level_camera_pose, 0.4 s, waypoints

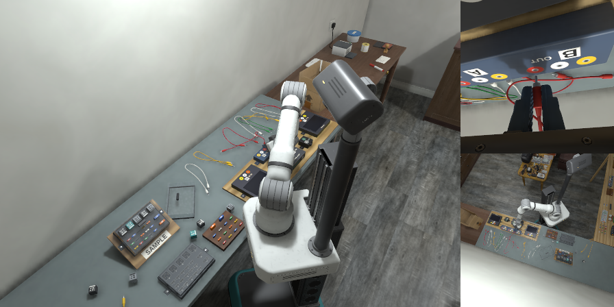R 152 1203 1355, -47 65 60, -79 -1 -61, 9. Base. Camera 1279, -3 68 73, 100 4 0
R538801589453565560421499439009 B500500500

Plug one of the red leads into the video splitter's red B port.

R538803589453565560421499439000
